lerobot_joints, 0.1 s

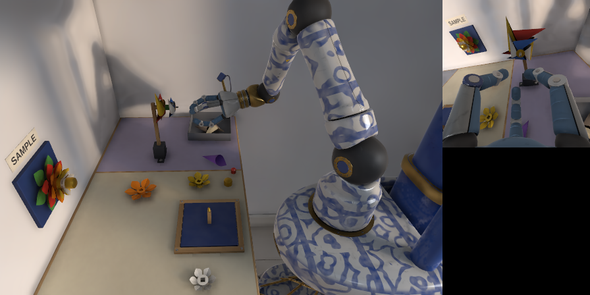R joints 65 36 -11 118 99 77 -19, 415 -374 183, 97 4 -23, -13 -73 -67, 33, tips 0 -24 146, 21 12 146, -22 13 146. Torso joints 480. Base. Camera 413 467 660, -8 -80 -59, -100 10 0
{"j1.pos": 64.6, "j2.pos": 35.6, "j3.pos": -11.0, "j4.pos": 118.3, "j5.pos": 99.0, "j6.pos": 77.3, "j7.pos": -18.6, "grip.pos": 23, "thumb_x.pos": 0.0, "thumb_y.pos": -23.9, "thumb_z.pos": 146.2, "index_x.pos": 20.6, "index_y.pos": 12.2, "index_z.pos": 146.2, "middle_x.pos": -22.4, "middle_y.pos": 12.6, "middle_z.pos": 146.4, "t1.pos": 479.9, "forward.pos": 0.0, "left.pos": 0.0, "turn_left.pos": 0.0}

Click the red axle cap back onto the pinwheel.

{"j1.pos": 63.2, "j2.pos": 32.5, "j3.pos": -13.5, "j4.pos": 117.0, "j5.pos": 90.4, "j6.pos": 74.0, "j7.pos": -7.3, "grip.pos": 22, "thumb_x.pos": 0.0, "thumb_y.pos": -23.9, "thumb_z.pos": 146.7, "index_x.pos": 20.5, "index_y.pos": 11.8, "index_z.pos": 146.9, "middle_x.pos": -21.0, "middle_y.pos": 12.0, "middle_z.pos": 146.6, "t1.pos": 479.9, "forward.pos": 0.0, "left.pos": -0.2, "turn_left.pos": 0.0}
